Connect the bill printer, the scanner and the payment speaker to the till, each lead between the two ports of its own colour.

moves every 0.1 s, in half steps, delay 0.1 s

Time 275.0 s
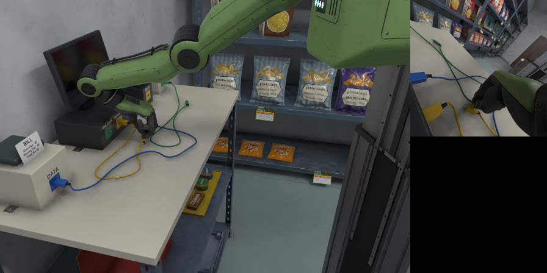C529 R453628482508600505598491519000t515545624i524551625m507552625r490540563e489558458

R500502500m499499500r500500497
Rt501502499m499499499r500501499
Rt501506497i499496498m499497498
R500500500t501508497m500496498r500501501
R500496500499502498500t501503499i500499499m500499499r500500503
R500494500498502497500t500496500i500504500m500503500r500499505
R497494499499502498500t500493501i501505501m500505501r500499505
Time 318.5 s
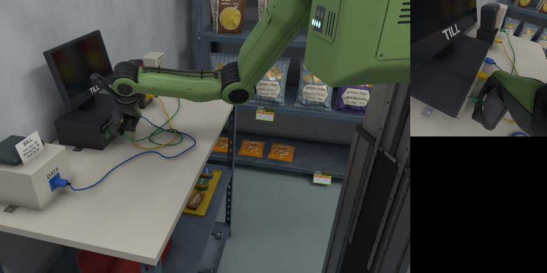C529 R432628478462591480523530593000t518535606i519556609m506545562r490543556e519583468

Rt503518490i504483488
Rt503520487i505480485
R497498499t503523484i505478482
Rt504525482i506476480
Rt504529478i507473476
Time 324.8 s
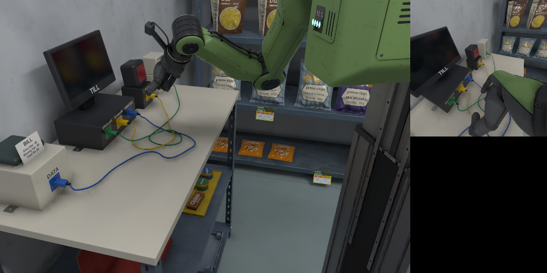C529 R461591470445582488509520598031t515514608i516579609m506543574r490540566e541581485

hold
hold
hold
hold
hold
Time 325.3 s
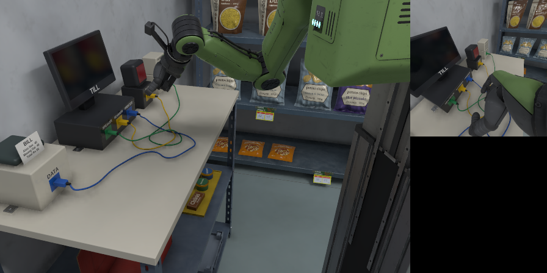C529 R460591470445582488509520598031t515514608i516579609m506543574r490540566e541581485

done
